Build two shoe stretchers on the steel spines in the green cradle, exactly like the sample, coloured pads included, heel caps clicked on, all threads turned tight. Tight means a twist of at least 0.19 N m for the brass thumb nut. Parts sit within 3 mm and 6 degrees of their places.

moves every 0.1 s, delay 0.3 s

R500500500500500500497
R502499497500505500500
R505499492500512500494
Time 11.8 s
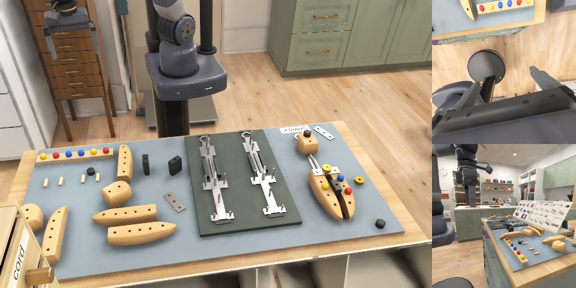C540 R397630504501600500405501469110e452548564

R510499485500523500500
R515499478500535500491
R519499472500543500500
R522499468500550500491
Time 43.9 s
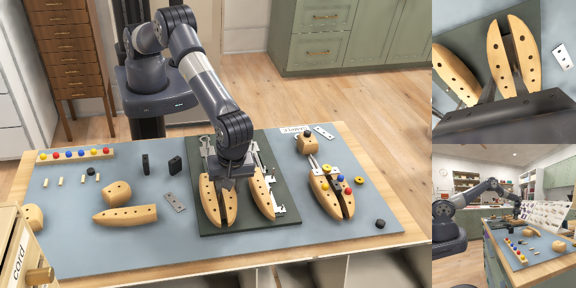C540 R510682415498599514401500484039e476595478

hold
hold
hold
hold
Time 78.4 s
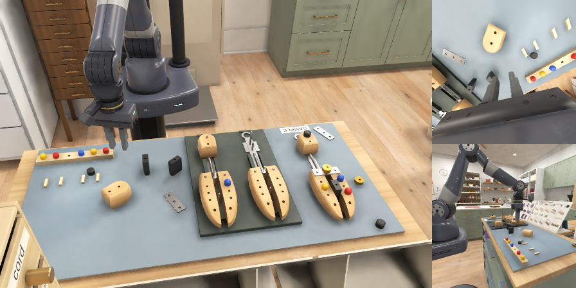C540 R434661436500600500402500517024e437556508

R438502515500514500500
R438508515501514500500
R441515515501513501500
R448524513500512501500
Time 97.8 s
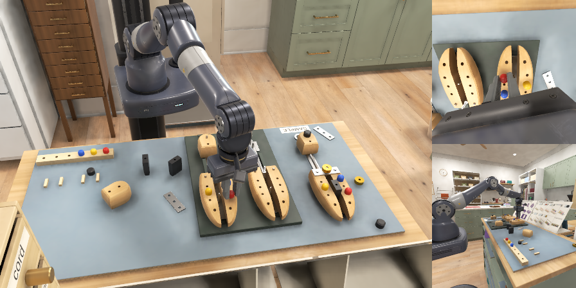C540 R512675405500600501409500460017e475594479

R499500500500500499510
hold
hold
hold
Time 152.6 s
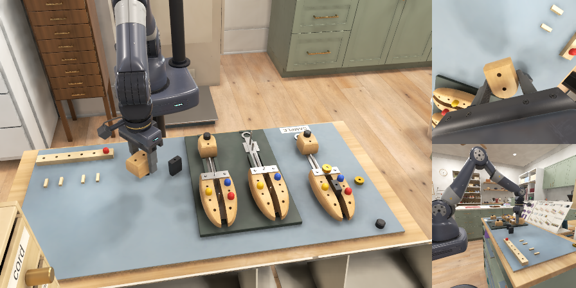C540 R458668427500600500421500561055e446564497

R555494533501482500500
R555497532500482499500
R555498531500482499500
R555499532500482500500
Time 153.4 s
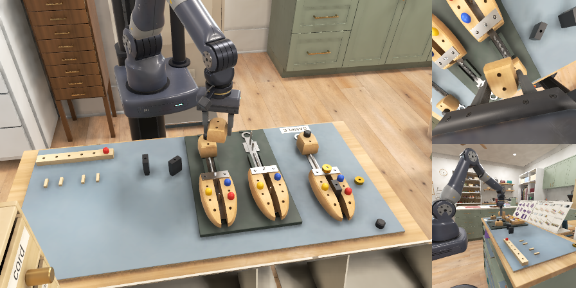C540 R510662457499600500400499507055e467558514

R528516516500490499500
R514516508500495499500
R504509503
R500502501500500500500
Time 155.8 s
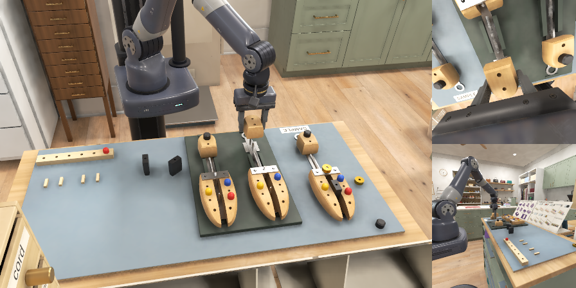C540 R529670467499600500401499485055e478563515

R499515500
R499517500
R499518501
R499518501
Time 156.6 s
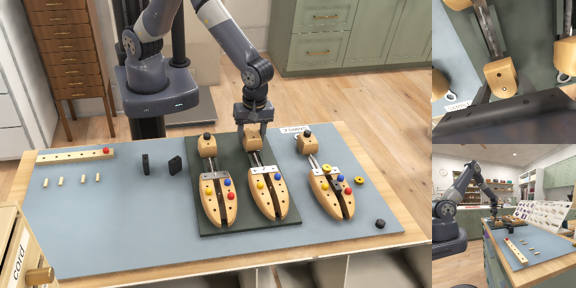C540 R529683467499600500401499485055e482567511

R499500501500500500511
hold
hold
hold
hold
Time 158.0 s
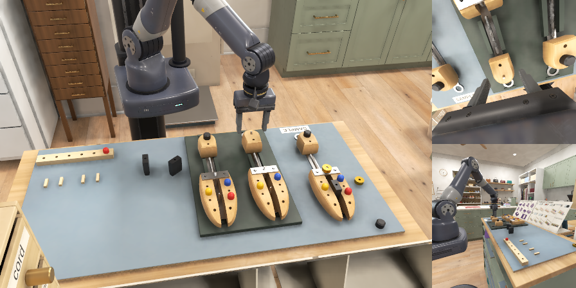C540 R529669467499600500401499485066e478563514

R454493466496505500500
R451498464496505500495
R449500463495505500500
R448499462495506500500
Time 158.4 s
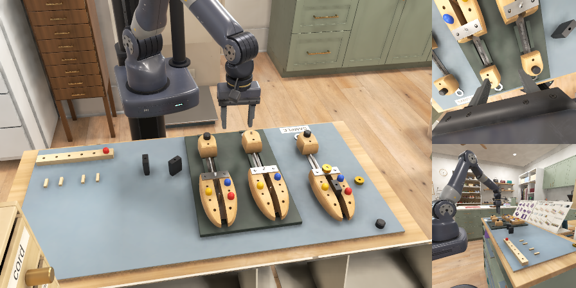C540 R515660457500600496400500490063e469558516

R450499463495506500500
R450499463495505500495
R449499462495505500500
R450499463496506501500
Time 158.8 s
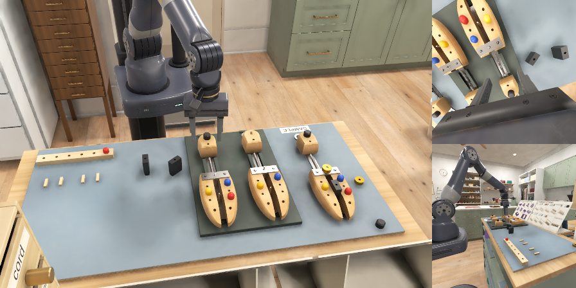C540 R493660440500600490400500499058e461557512

R450500463495506501500
R451500463495506501496
R451499464495506501500
R450499463495505501497
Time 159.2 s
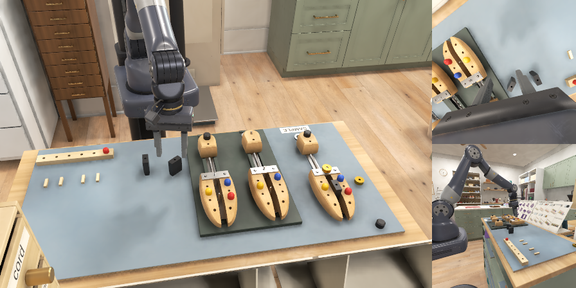C540 R471660424499599484400500507053e453559506

R450499463495505501500
R450499463496506501500
R449500463496506501500
R450501464495506501496
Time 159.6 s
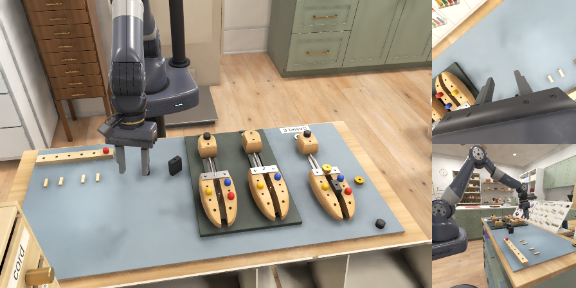C540 R447660406496597477401500516046e443564496

R450503464495506501500
R451506464495505501500
R452509465495505501500
R452512465495506502500
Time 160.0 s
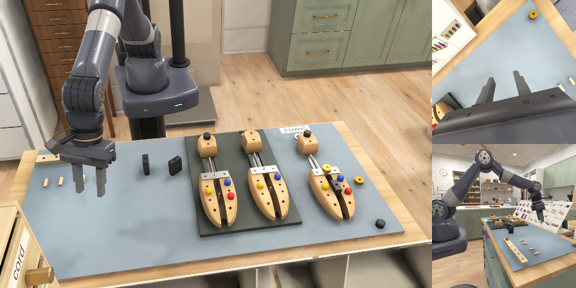C540 R427661392493596472403500524042e437570488

R453517466496506502500
R455522467496505501500
R461527471496504501500
R470530478496503501500
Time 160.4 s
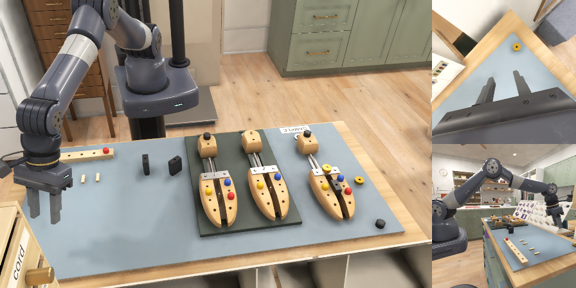C540 R403667374488593467406500533042e425588474

R482527486497502501500
R492519494
R499509499
R501502501
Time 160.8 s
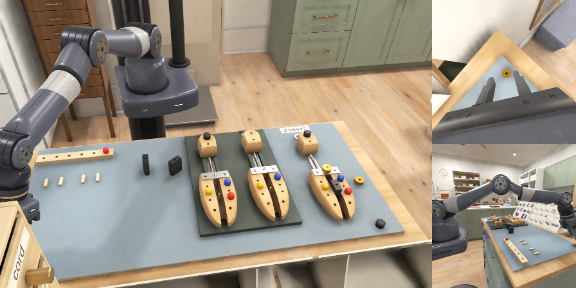C540 R390679365486592463407501537042e419604468

hold
hold
hold
hold
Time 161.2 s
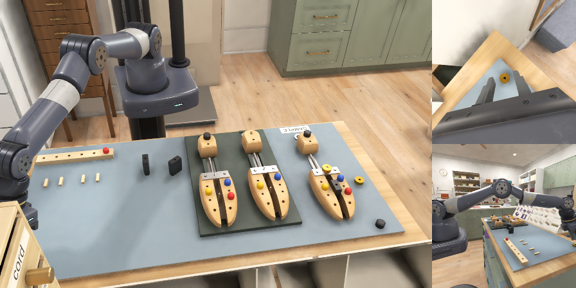C540 R389682364485592463407501538042e418609466

R501499501
R502499502
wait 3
R500505501
R500511501
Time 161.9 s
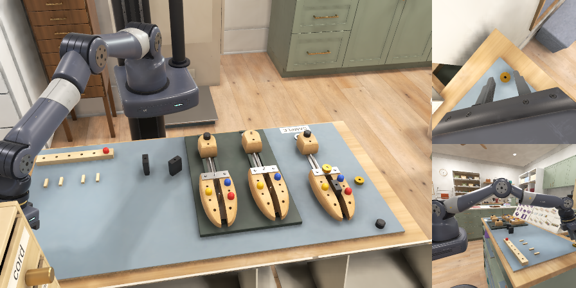C540 R389682364485592463407501538042e418608466

R500513501
R500511501
R500507501
hold
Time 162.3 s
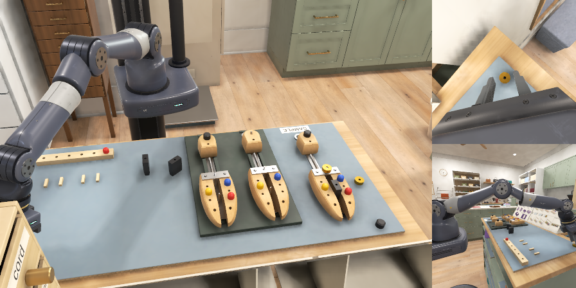C540 R389686364485592463407501538042e418610466

hold
R501499502500501500472
hold
R500499501
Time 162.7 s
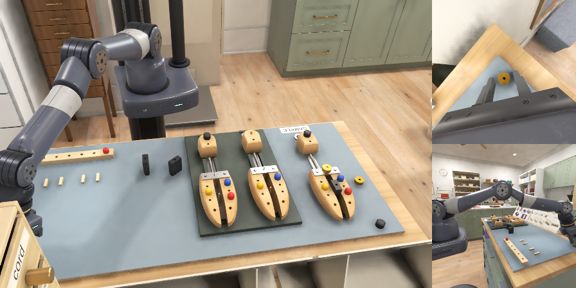C540 R389688364485592463407501538042e418611465

hold
hold
hold
hold
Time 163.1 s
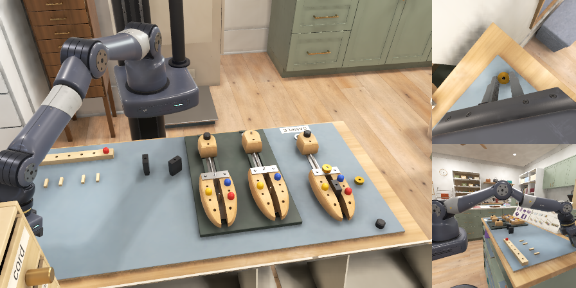C540 R389688364485592463408501538025e418611466

hold
R502488501500499501500
R505477503500496501500
R514467507500488500500
R525462512500478500500
R539461518500467500500
R550466524500459500500
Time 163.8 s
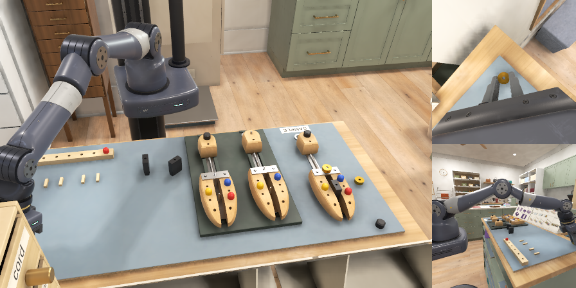C540 R390684365485592462407500536024e419608466

R556474527501455500500
R560479530501451500500
R561484531501449499500
R561487533500447499500
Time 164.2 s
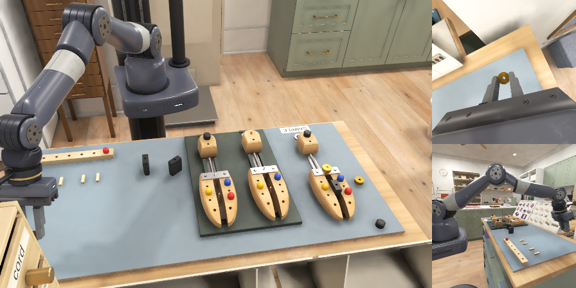C540 R405669371503591460400500492024e422590474

R560492533500448500500
R560495534500447500500
R560498535501446499500
R558499535501447499500
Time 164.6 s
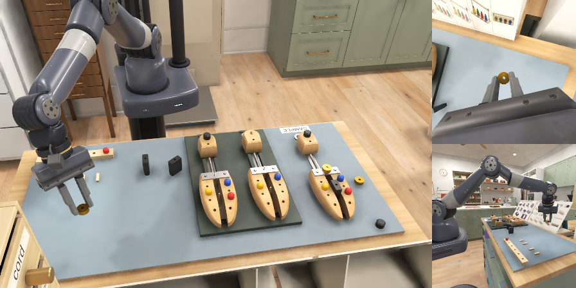C540 R435661385532591476440500420024e429580480

R558500536500447500500
R557500536500446500500
R554500534500448500500
R553500533500448500500
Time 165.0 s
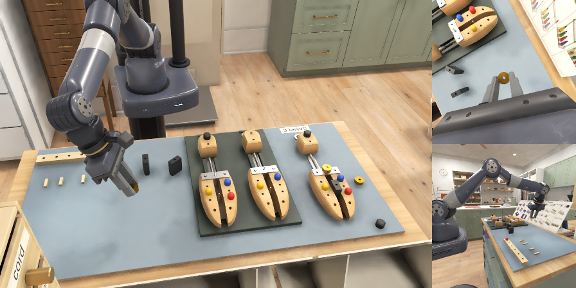C540 R460660400540591506516500401024e440582478

R552500533500448499500
R550503531501450499500
R542511526500457500500
R531518519500468500500
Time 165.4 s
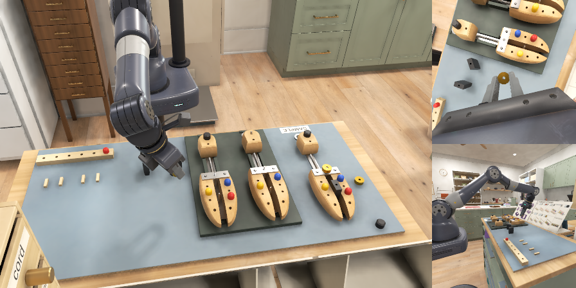C540 R481660412527591530575500434024e452586476

R518519512500480499500
R508517506500491499500
R501510502500497500500
hold
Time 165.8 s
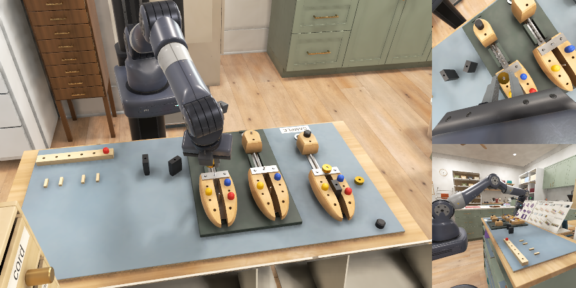C540 R500665423504591541600499492024e468592477

hold
hold
hold
hold
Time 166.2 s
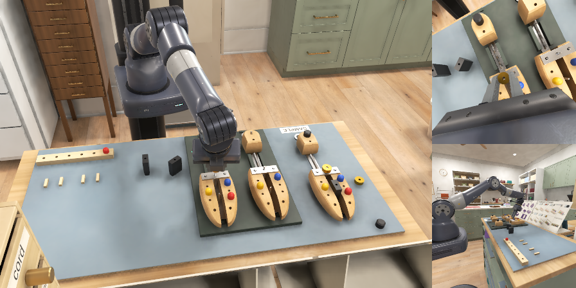C540 R502670424500591542600499501024e470594476

R498499500
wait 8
R499501501
R498502502499500501500
R498504502
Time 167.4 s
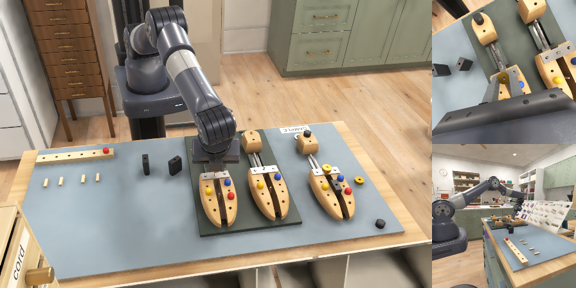C540 R502670424500591542600499501024e470594476

R499504501
R500506500
R499507500
R499504501
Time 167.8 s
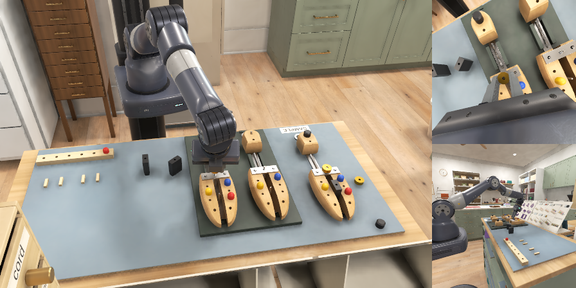C540 R502672425500591541600500501024e471594476

R499501501
hold
hold
R499501501500500500510
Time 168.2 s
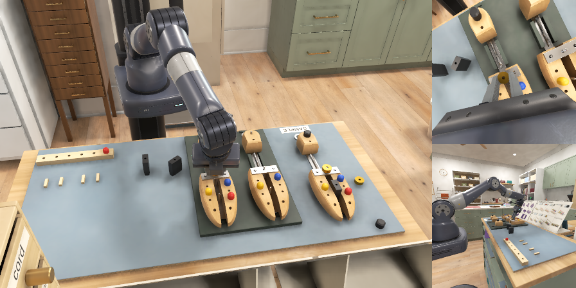C540 R502673424500591541600500501023e471595476

R499501501500500500508
R499500501
hold
R499499501494500500500
R499501501483500499500
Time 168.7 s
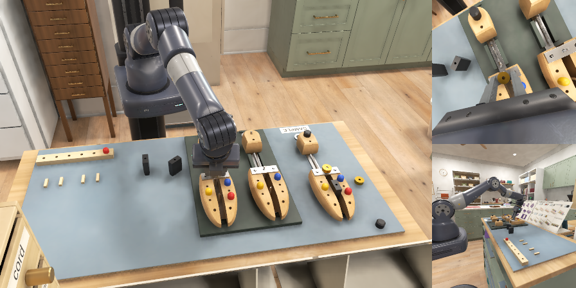C540 R502674424499591541600500501031e471595476

R499501501475500499500
R499500501472500500500
R499500501478500500500
R500499501
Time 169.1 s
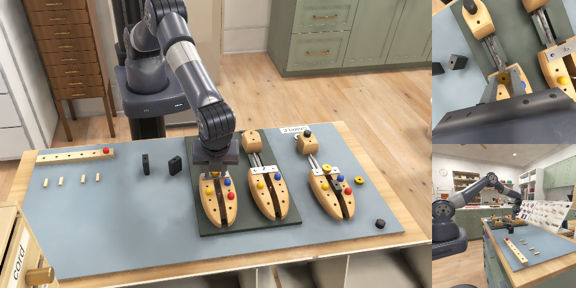C540 R502675425500598520600500500031e470582484

R499499499497500500483
hold
R499499501
hold
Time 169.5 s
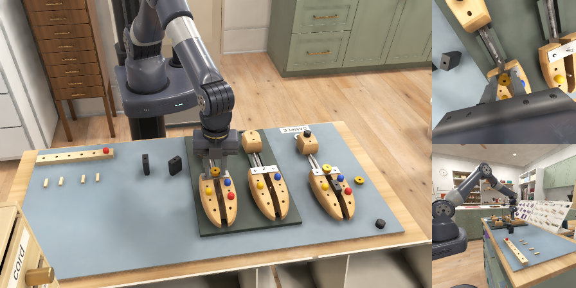C540 R502675425500600501600500500031e469574491

R499499501501513499500
R499499501501536499500
R499500501500552500500
R500500501500557500500
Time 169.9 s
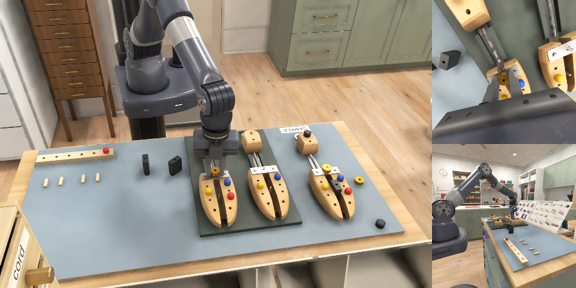C540 R502675424500600500600500498023e469574491

R500499501500556499500
R500499501500557499500
R500499501500557500500
R501499500500558500500
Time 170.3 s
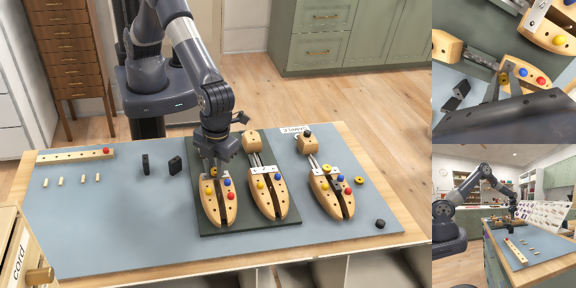C540 R502675424500600501571501430023e469574491

R501500500500557499500
R501500500499557499500
R500500500500558500500
R500500499500558500500
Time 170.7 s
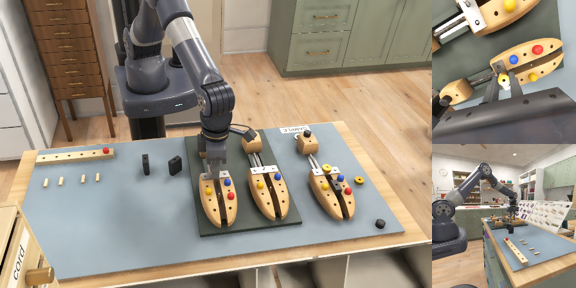C540 R502675424499600501494501400023e469575491

R500500499499558500500
R500499499499557500500
R500499499499557500500
R499500498499558500500
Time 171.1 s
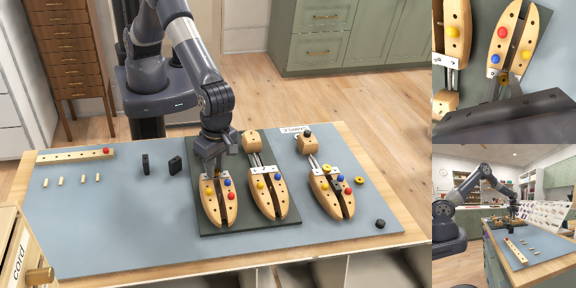C540 R502675425500600501420500440023e469575491

R499500499500557500500
R499500499500557500500
R498500499499557500500
R498499499499559500500
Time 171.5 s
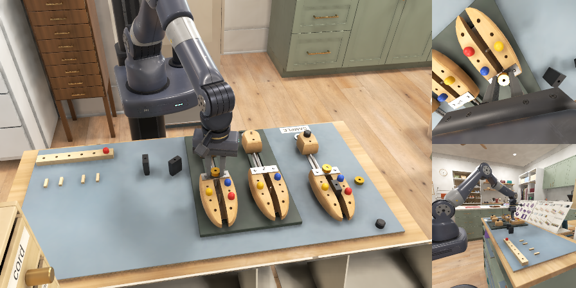C540 R502675424500600501405500532023e469575491

R498499499500558500500
R497499499500558500500
R497500500500557500500
R497500500500557500500
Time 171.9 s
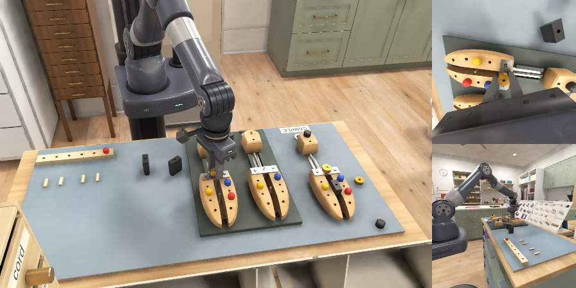C540 R502675424500600501453499588023e469575491

R497500501500558501500
R497500501500558501500
R497499501500545500500
R497499501500521500500
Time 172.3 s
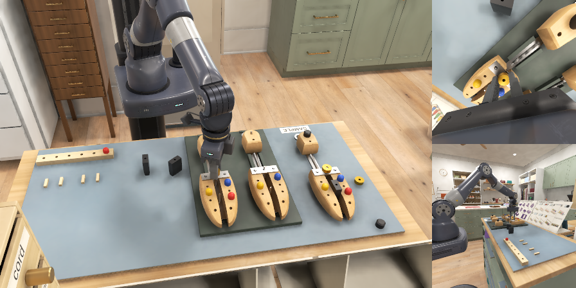C540 R502675424500600500546499589023e469574491

hold
hold
R497499501500500500510
R497499501500500500508
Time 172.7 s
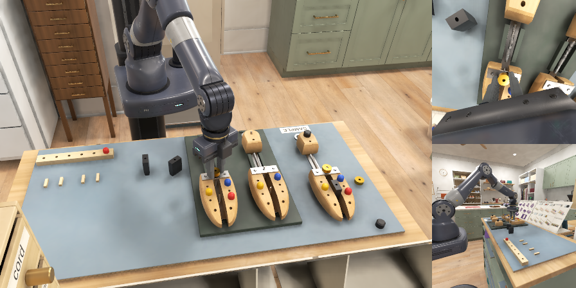C540 R502675424500600500577500563023e469574491

hold
hold
R500500501500496500500
R500500501500477500500
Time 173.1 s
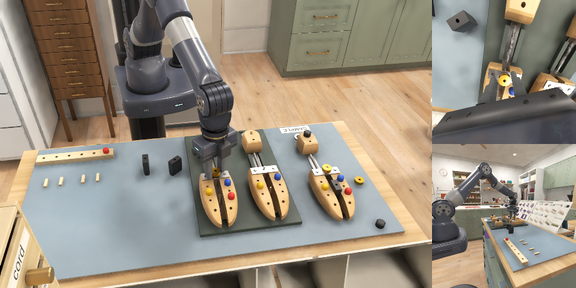C540 R501675424500600500577500563031e468574491

R499499500500456500500
R499499500500446500500
R499499500500444500500
R499499501500443500500
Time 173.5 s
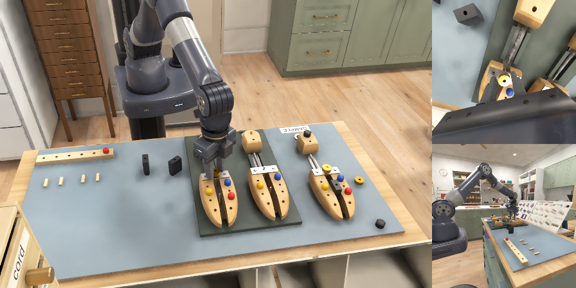C540 R502675424500600501552499586031e469574491

R499499501500444500500
R499499500500443500500
R500499500500445500500
R500499501500444500500
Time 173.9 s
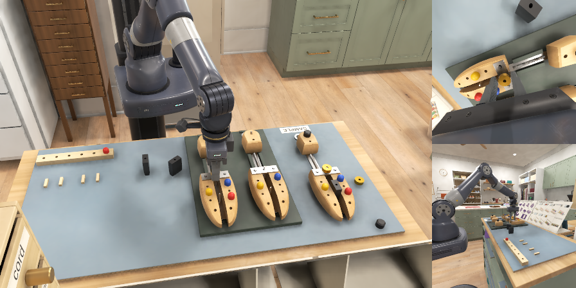C540 R502675424500600501480499598031e469575491

R500499501499444500500
R499499501500444500500
R499499501500444500500
R500500501500444500500
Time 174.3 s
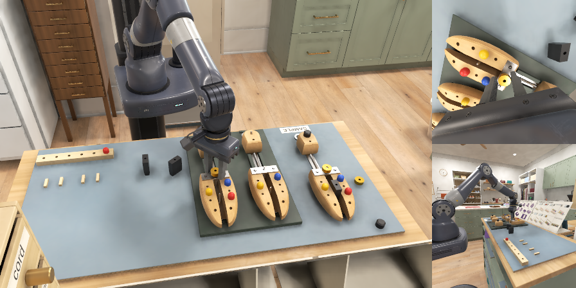C540 R502675424500600500409499541031e469575491

R500499501500444500500
R499499501500444500500
R499499501500445500500
R499499501500445500500
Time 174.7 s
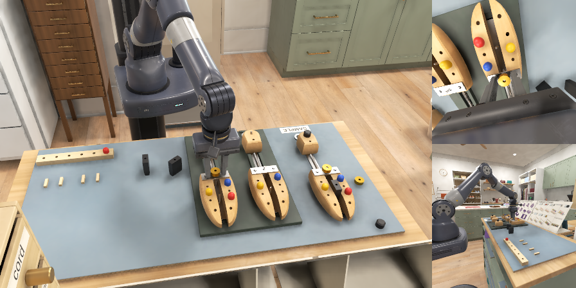C540 R502675424500600500405500468031e469575491

R499499502500444500500
R499499502500444500500
R499499501500443500500
R499499501500443500500
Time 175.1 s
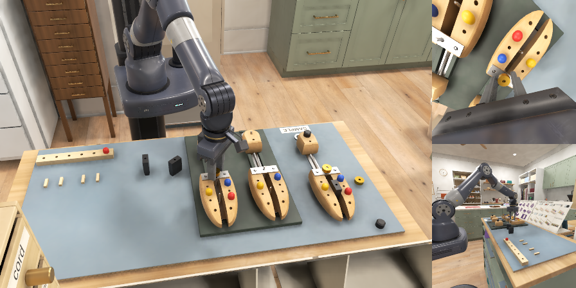C540 R502675424500600500470500405031e469575491

R499500501500445500500
R499499501500444500500
R499499501500444500500
R498499501500444500500
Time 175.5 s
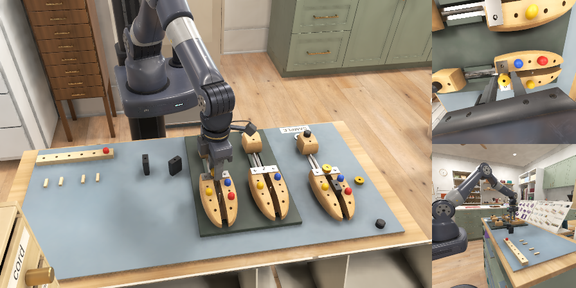C540 R502675424500600501543501410031e469575491

R498499501500448500500
R499499501500468499500
R499499501500488499483
hold
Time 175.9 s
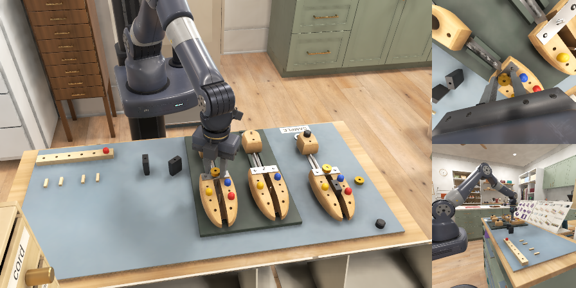C540 R502675424500600501596501471031e469575491

hold
hold
R499499500499504500500
R499499501500524500500
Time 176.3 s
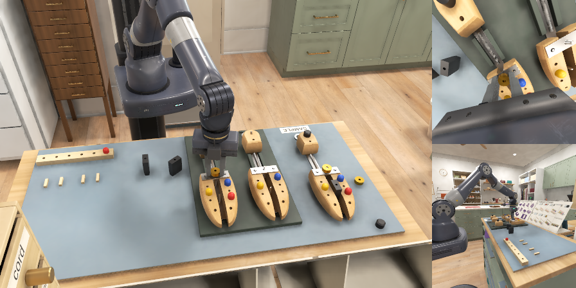C540 R502675425500600501600500490024e469574491

R499499501500545500500
R499499500500553500500
R499499500500555500500
R499499500500556500500
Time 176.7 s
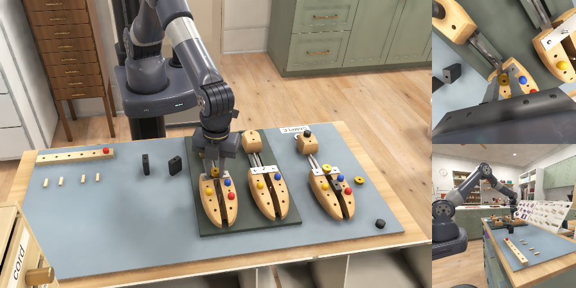C540 R502675425500600501594500466023e469574491

R499499500500556500500
R499499500500557500500
R499499500500557500500
R499499500500556500500
